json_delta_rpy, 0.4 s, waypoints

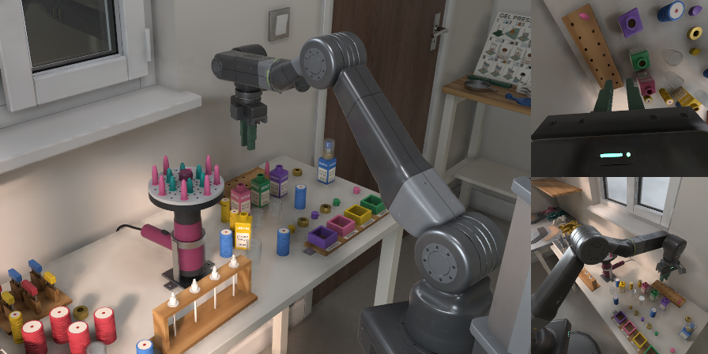R 723 222 165, 0 0 -100, -96 -30 0, 21. Base. Camera -715 583 831, 85 -24 -46, -26 -96 2

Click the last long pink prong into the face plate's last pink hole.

{"arm": {"position": {"x": 92.8, "y": -80.6, "z": -97.7}, "rotation": {"roll": -0.3, "pitch": -0.2, "yaw": 1.3}}}
